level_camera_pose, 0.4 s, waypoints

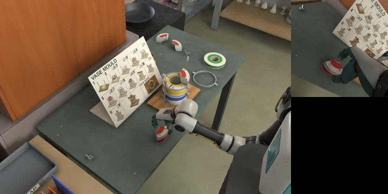R 85 1080 827, 0 100 0, -80 0 60, 63, tips 15 8 124, 24 86 125, 6 86 125, -10 41 65, -21 39 60. Base. Camera 1148, 0 72 69, 100 0 0
R521770457500600500420500560063t500500500i500500500m500500500r500500500l500500500 B500500500

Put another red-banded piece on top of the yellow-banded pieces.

R521779457501600500419500559063 B500500499
